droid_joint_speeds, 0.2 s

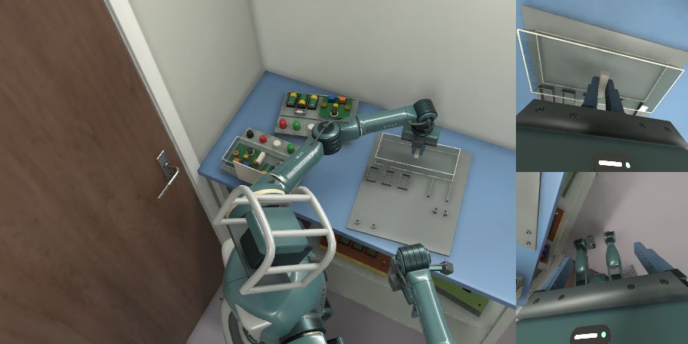R joints 116 38 -87 119 -63 96 -97, 334 -113 1102, 0 0 -100, 0 -100 0, 110. L joints 83 35 -79 44 -99 91 -120, 612 371 919, 0 1 -100, 79 -61 0, 13. Torso joints 378. Base. Camera 32 -532 2477, 3 55 -84, 95 -28 -15

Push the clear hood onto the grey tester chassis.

[0.00, 0.01, 0.00, 0.01, 0.00, 0.00, 0.00, 0.00, 0.12, 0.02, 0.01, 0.05, 0.01, 0.13, 0.02, 1.00, 0.000, 0.000, 0.000, 0.00]
